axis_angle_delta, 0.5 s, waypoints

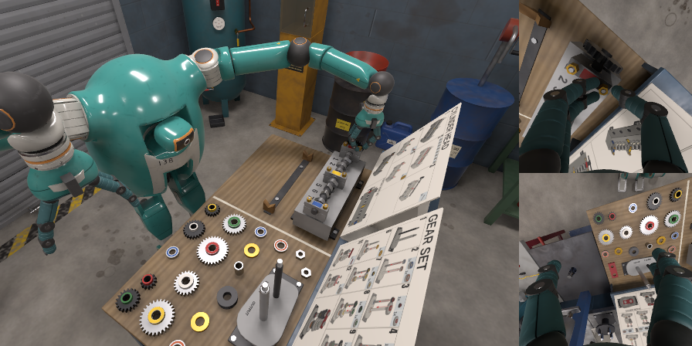R 417 -319 1206, 0 0 -100, 0 100 0, 126, tips 0 -75 146, 12 74 147, -12 74 147. L 542 497 977, 0 -1 -100, 69 73 -1, 16, tips 0 17 146, 12 -16 147, -12 -16 146. Base. Camera 845 -343 1629, -49 52 -70, 72 69 1

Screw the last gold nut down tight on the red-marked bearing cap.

right position: 0.0 0.0 0.0; rotation: -0.99 0.13 0.08 0.2
left position: -0.2 0.0 0.0; rotation: 0.00 0.01 1.00 65.2; gripper: 1.6; thumb: 0.0 0.0 0.0; index: 0.0 0.0 0.0; middle: 0.0 0.0 0.0
base: 0.0 0.0 0.0
